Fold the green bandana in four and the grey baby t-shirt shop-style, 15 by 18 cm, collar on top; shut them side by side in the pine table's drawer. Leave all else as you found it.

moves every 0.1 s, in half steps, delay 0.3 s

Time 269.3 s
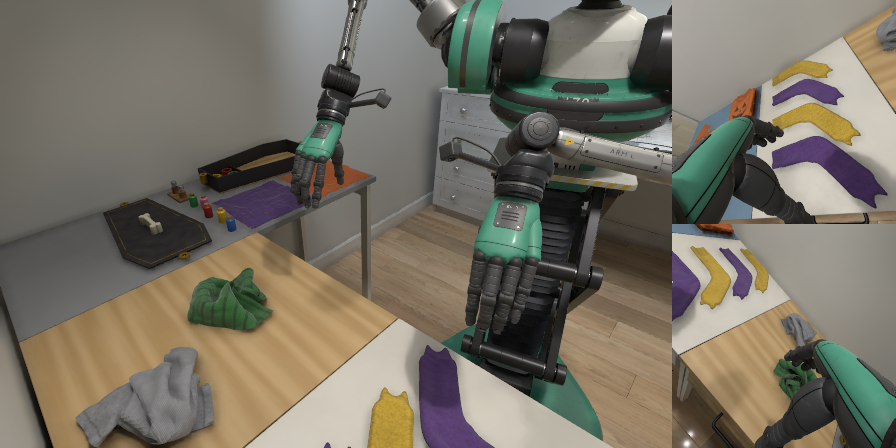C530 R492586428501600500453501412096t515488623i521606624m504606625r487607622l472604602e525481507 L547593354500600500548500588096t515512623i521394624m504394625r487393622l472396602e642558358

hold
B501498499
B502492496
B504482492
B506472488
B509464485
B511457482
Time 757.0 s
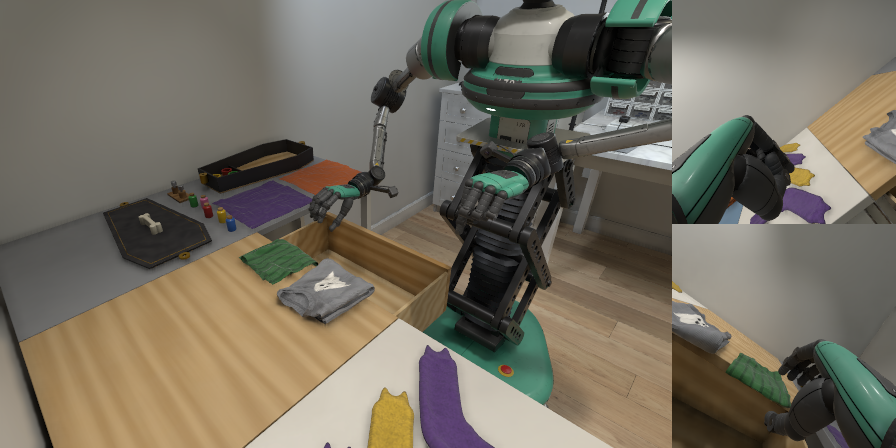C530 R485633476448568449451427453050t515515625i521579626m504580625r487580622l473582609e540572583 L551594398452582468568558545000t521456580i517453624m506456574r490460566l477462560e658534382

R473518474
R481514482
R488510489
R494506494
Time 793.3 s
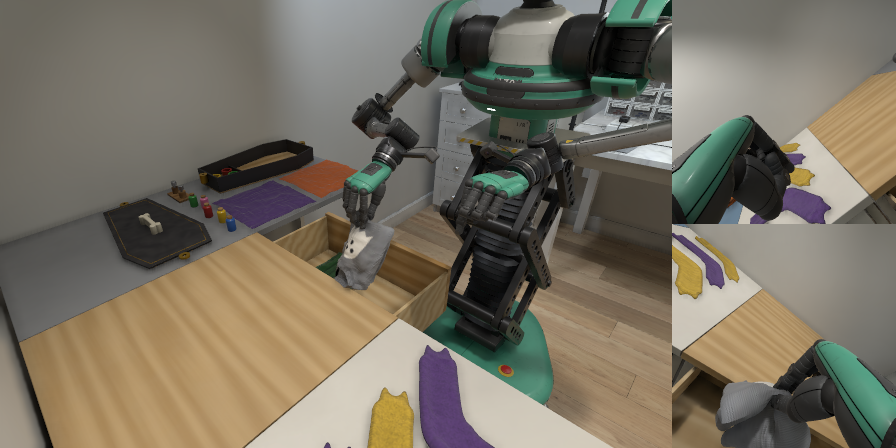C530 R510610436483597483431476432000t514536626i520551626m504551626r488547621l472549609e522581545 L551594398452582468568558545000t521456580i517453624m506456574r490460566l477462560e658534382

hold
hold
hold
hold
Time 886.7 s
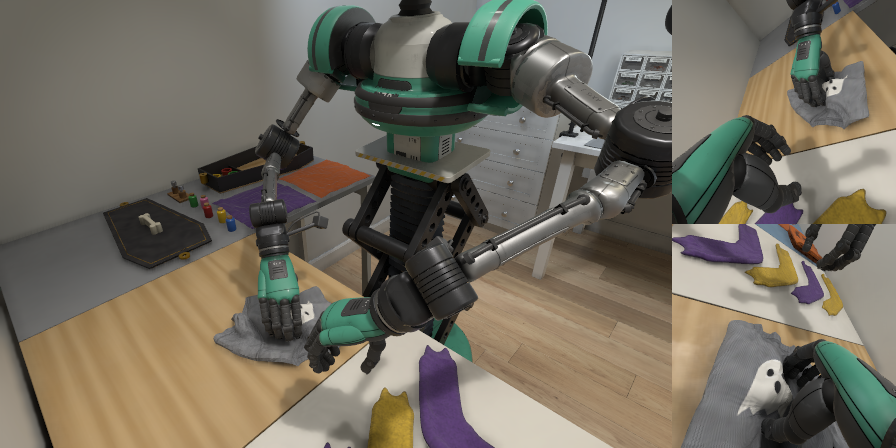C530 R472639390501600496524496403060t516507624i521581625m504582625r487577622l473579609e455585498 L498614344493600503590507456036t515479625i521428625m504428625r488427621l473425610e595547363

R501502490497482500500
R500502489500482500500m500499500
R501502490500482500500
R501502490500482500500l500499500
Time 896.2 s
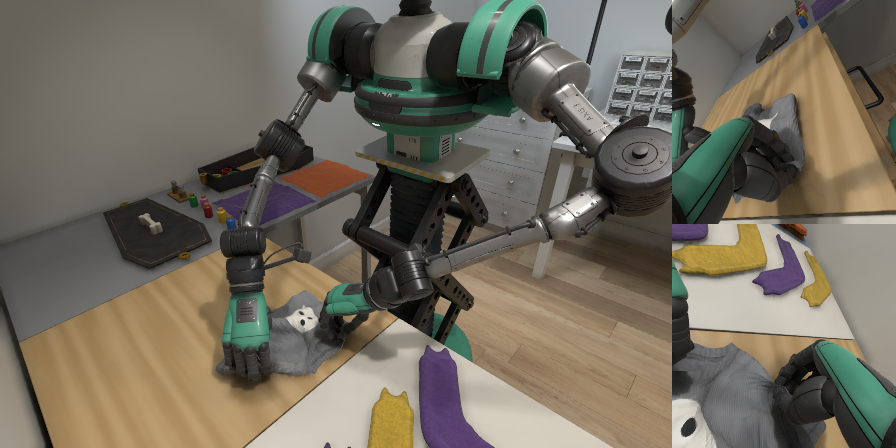C530 R462641365500600503511503401000t517544621i521559625m504559624r488556622l473557609e461575470 L497640386487599506588514454002t515459622i521443624m504442624r488444621l472442609e596556367

Rt499498501i500497500r500499500 Li500498501m500499501
Rt499497501i500498500
Rr500498500l500499500
Rt499497501 Lt500501501
Ri499500500
Rt499498501m500500501 Lr500501500
Rt499498501 Li500499501m500500501l500501500
Rt500501500i500499500l500499500 Lt500498499i500501500m500501500
R496506507t500506498i500496499m500498499 L499506501t501494498i500503500m500502500r500501500
Rt501511496i500493497m500496498 Lt501488496i500505498m500504499l500501500
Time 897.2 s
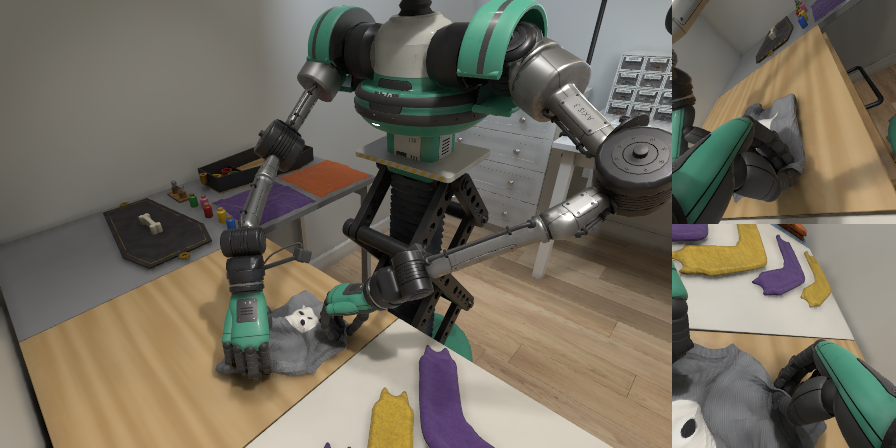C530 R462640365500600503511503401004t515539623i520557625m504558625r488553622l473556609e461575470 L497640386487599506588514454006t515463624i521442625m504441625r488446621l473444609e596556367

Rt502516494i500490497m500495498r500499500 L499506501t502484494i500508497m500505499
Lt502485494m500504499
Li499508497
Rt501515494i499490496m500496498r500499500l500499500 Lt501485494r500501500
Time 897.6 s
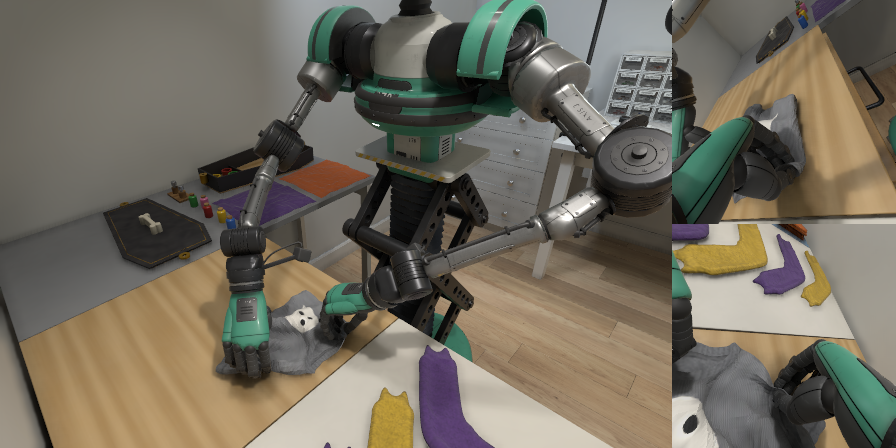C530 R461641366500600503511503401001t516541623i521556625m504557625r488553622l473555609e461575470 L496640387487599506588514454000t516459623i521444624m504444624r488447621l472445609e596557367

Ri499489496l500498500 Ll500501500
hold
Li500509497
Rm501496499 Lm501504499
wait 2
Rr500499500
Rt501516494
hold
L503504500
R499504501m500496498 L501502499
R499500501l500499500 L501500499500500497500
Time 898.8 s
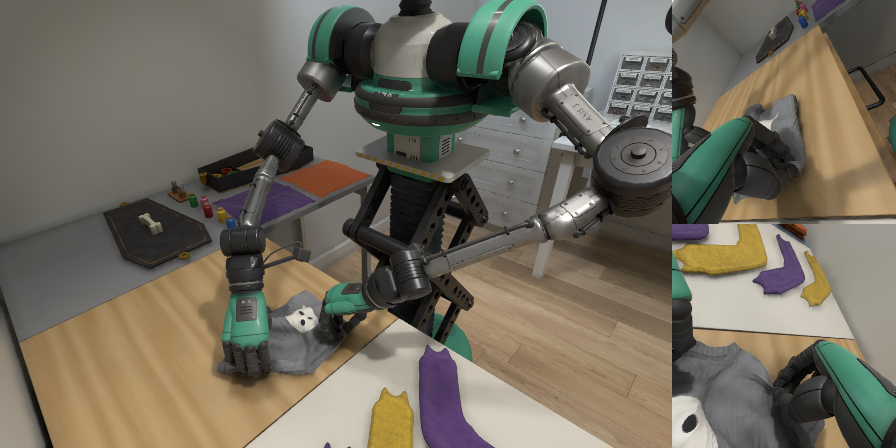C530 R461640366500600503511503401000t516542623i521556626m504555625r488550622l473553609e461575470 L496640387487599506588514454000t516458623i521444625m505445624r488448621l472446609e596557367

R499496501 L500496500
R499490501i499488495 L501490501499500496500
R499482501 L500484503t501485494
R497478500 L499480501497500497500
R497478500 L497478503497500497500r500501500
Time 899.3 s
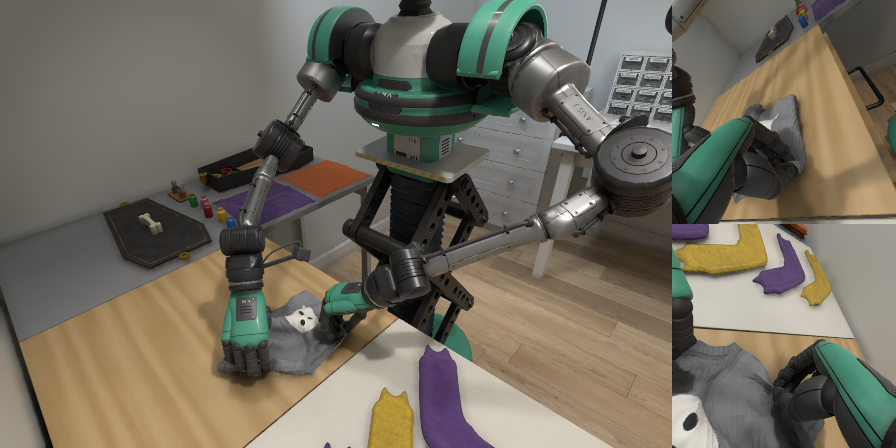C530 R461640366500600504511504401000t516543623i521557626m504555625r488550622l473552609e461575470 L496640387488599506588513454000t516458623i522444625m505445625r488448621l472446609e596556367

R497476500497498500500 L496476504499500496500l500501500
R496474501496496499500 L496474507499500496500
R494472503496494499500 L494472509
R494470500497494500500 L492470511499500496500
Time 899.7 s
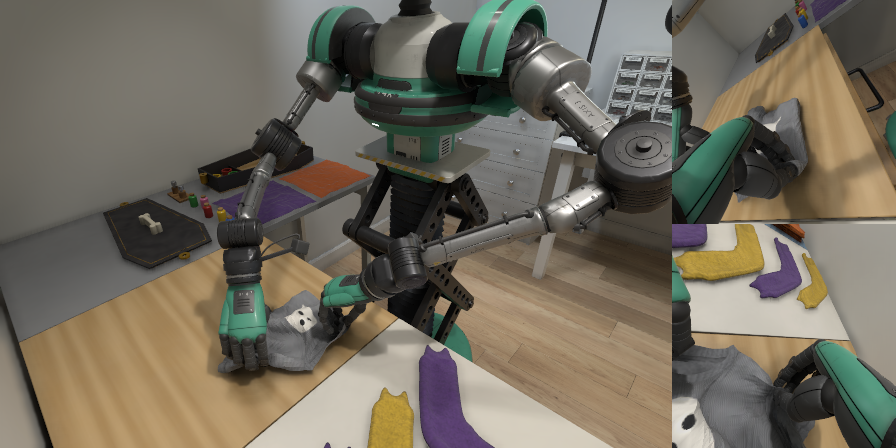C530 R461636366500600504511504401000t516543623i521557626m504555625r488550622l473552609e459575471 L496636387491599504588510454000t516458623i522444625m505446625r488448621l472446609e596554366

R493468502497494500500 L489468511
R493470502496496499500 L489470511499500496500
R493470504493496499500e482494513 L487470513497500497500
R492472506493496499500 L487468516497500494500i499510497
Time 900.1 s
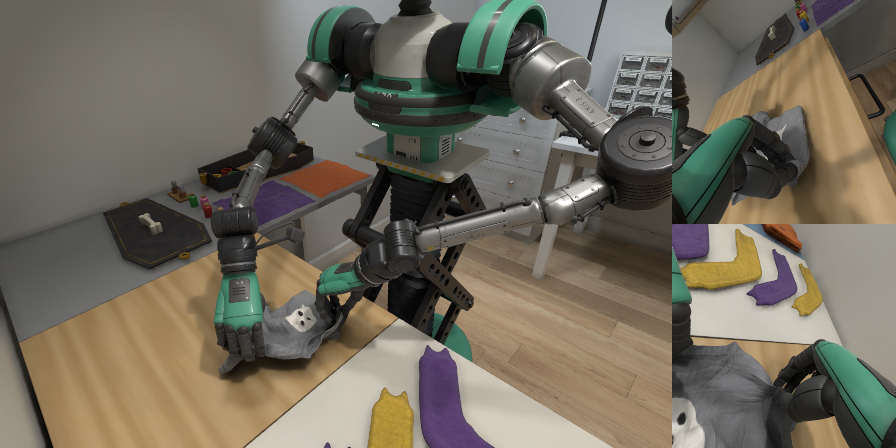C530 R460630366500600501515501401000t516543623i521557626m504555625r488550622l473552609e457574473 L495630389493600504588507454000t516457623i522444625m505446625r488449621l472447609e596553365

R489470506493496499500 L486468517497500494500
R489470506494496497500 L483468517
R489472506496496499500 L483472517499500496500t501485494m500504498
R490474504496496499500 L485474519499500496500
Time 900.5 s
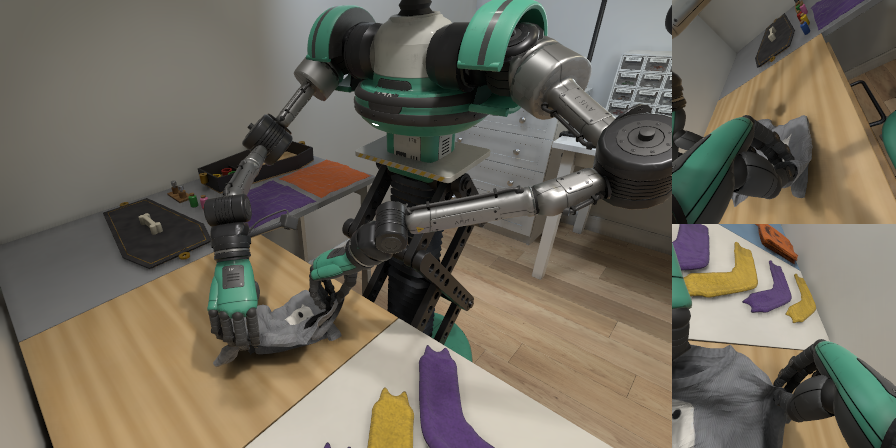C530 R458624367500600496518496402000t516543623i521557626m504555625r488550622l473552609e454573475 L493624391496600502589504454000t516457623i522444625m505446625r488449621l472447609e594551365

R490480504496498499500 L487478516
R494486503496498499500 L492484511499500499500i499511496r500501500
R497492503 L494490506
Ll500501500
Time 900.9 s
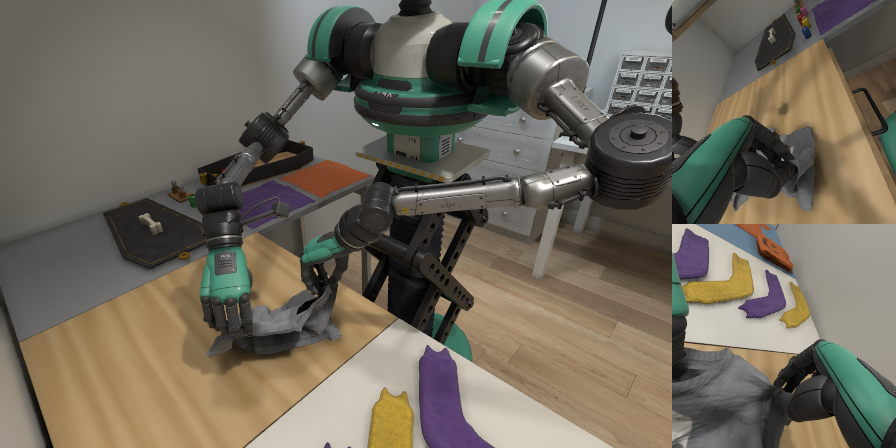C530 R456619367502600493520493402000t516543623i521557626m504555625r488550622l473552609e451572478 L490619395499600501589501454000t516457623i522444626m504446624r488449621l472447609e590551364

hold
hold
R500500500
hold
hold
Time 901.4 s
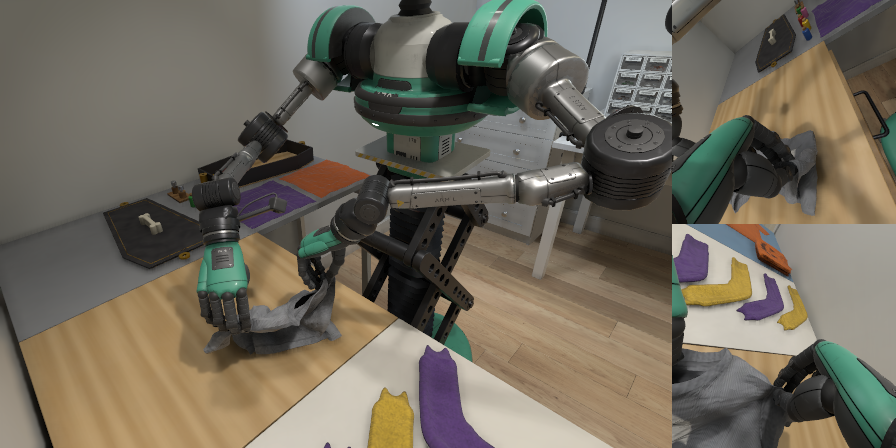C530 R455618368502600492521491403000t516543623i521557626m504555625r488550622l473552609e451572479 L489617396500600500589500454000t516457623i522444626m504446624r488450621l472448609e589551363

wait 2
R499496501 L497494503499500499500
R496490504497498500500 L493488507
R490484507494498500500 L489482514e483492495
R487480510493498499500 L485478519
R485478513493496499500 L479472521500500497500
R482476516493496499500 L476470524
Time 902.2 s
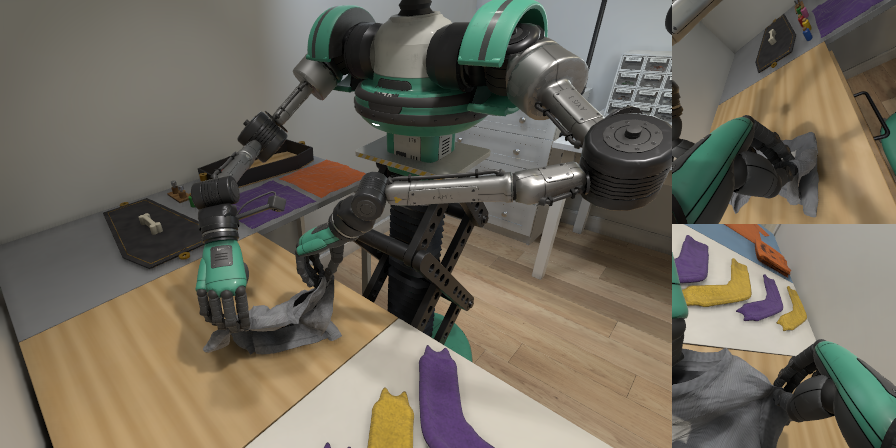C530 R455616368502600490521490403000t516543623i521557626m504555625r488550622l473552609e450572479 L488616397500600500589500454000t516457623i522444626m504446624r488450621l472448609e588551363

R480476517493496499500 L475470526499500499500
R478478517491496497500 L475474529499500499500
R478482520491496497500 L474476530497500497500
R476486522491496497500 L472482531
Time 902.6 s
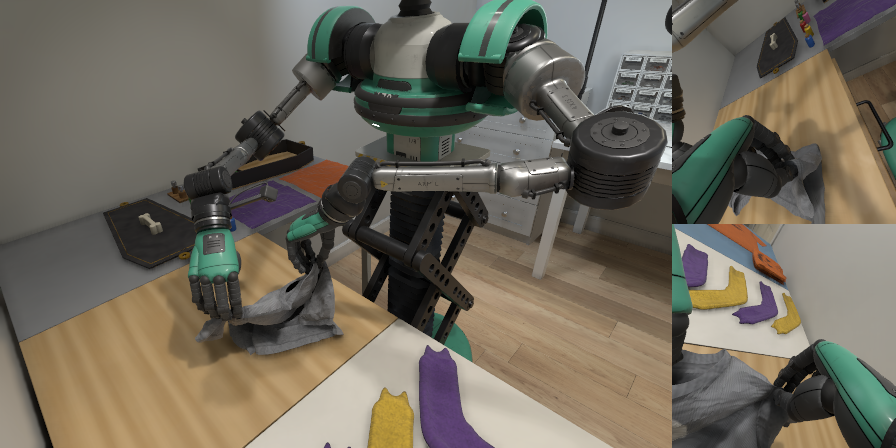C530 R451612371503599485523485404000t516543623i521557626m504555625r488550622l473552609e448572483 L484610401501600500589499454000t516457623i522444626m504446624r488450621l472448609e583550362

R476486522491496497500 L471484530499500499500
R476488522491498497500 L471486530500500497500
R473490524494498497500 L469486532
R472490526494496497500 L469488534499500499500
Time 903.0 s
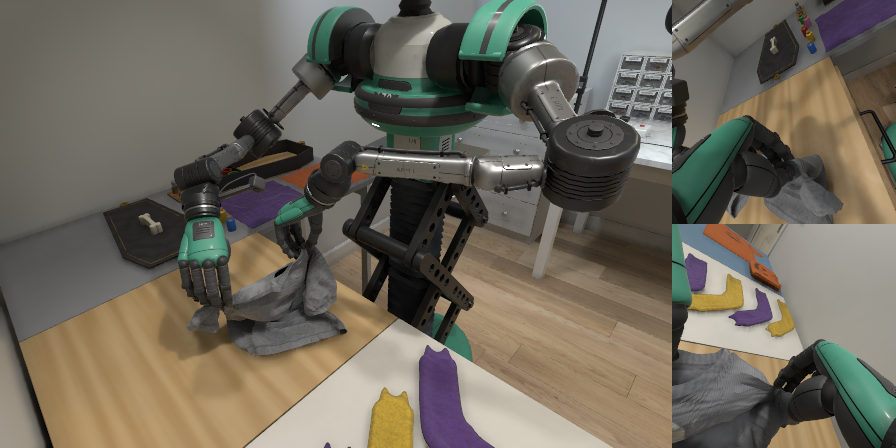C530 R447608374505598480526479406000t516543623i521557626m504555625r488550622l473552609e446573489 L478606407503600498589496454000t516457623i522444626m504446624r488450621l472448609e576550362

R471490527491496497500 L469490534499500499500
R472494529491498497500 L469492534499500499500
R472498529491498497500 L468494533499500499500
R473500527493498499500 L468498533497500497500e451498513
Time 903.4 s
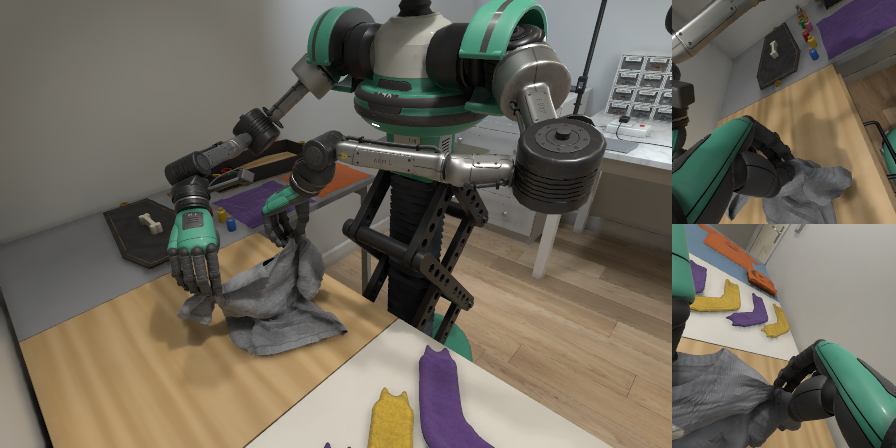C530 R442606379507596475527474407000t516543623i521557626m504555625r488550622l473552609e444573494 L472604413505600497588495454000t516457623i522444626m504446624r488450621l472448609e567551363

R473504527491496497500 L469504532e452498515
R471506527491496497500 L471508533499500499500
R472514529493498496500 L472514531500500497500
R473514527493498499500 L472516531
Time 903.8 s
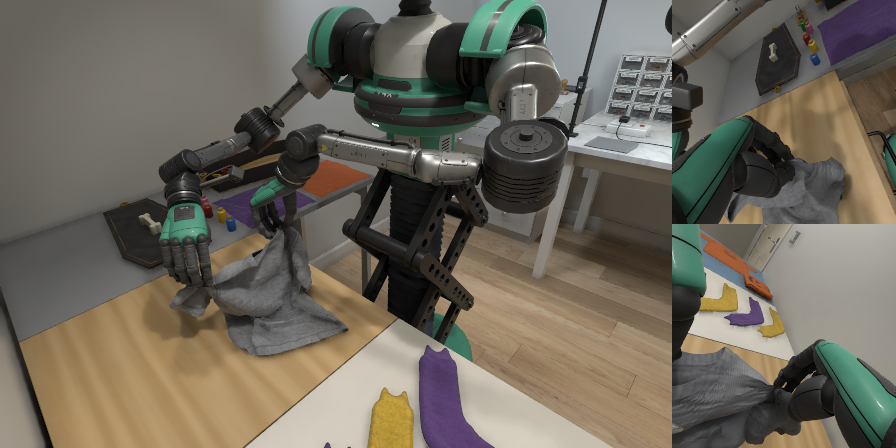C530 R436606384509595469528468410000t516543623i521557626m504555625r488550622l473552609e443574500 L466603420506600496588493454000t516457623i522444626m504446624r488450621l472448609e557552365

R475518526494498497500 L473520527499500499500
R478516523494498497500 L478520523499500499500
R485514519496498499500 L483516517
R487510513497498500500 L487510513
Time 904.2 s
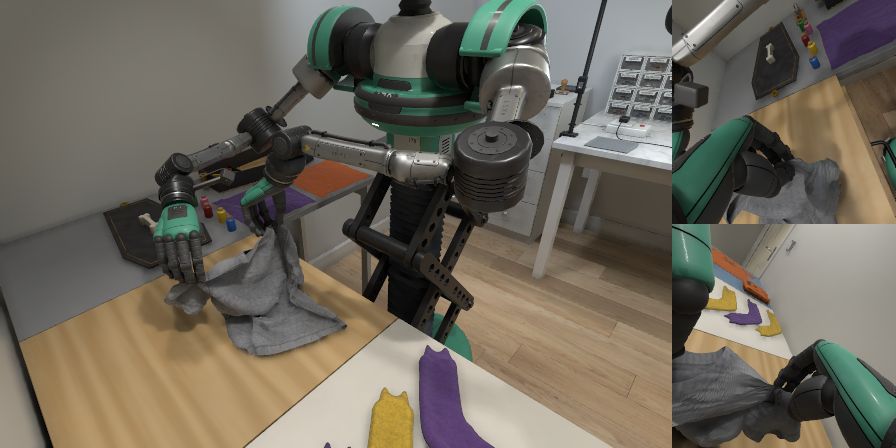C530 R431608390512593464529462412000t516543623i521557626m504555625r488550622l473552609e444575505 L460606426508600496588491454000t516457623i522444626m504446624r488450621l472448609e549553369

hold
L500502503
hold
hold
